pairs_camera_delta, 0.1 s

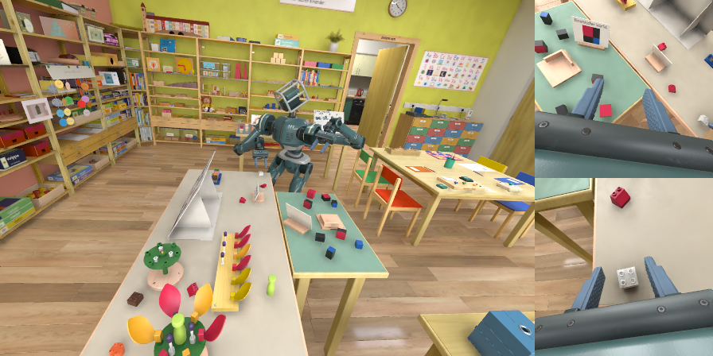R -45 -82 1607, 8 95 -31, -98 1 -20, 58. L 289 -164 1295, -57 79 -21, -71 -35 61, 56. Base. Camera 695, 9 -90 -44

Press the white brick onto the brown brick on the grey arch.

R: position x=-1 y=+0 z=+0 rotation rx=+0.1 ry=+0.0 rz=-0.1 | L: position x=+0 y=+0 z=+0 | base forward=+0 left=+0 turn_left=+0.0
